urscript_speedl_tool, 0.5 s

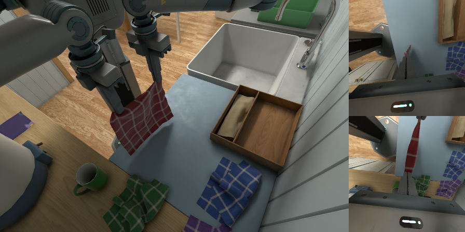R -218 402 337, 1 100 0, 83 -1 -56, 2. L -106 417 478, 0 100 0, 83 0 -56, 2. Base. Camera 669, -9 81 59, 99 11 0

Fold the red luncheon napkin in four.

speedl(in_tool([0.000, 0.000, 0.000, 0.00, 0.00, 0.00]), a=5) # right
rq_move(249) # right
speedl(in_tool([0.000, 0.000, 0.000, 0.00, 0.00, 0.00]), a=5) # left
rq_move(250) # left
set_base([0.000, 0.000, 0.000])
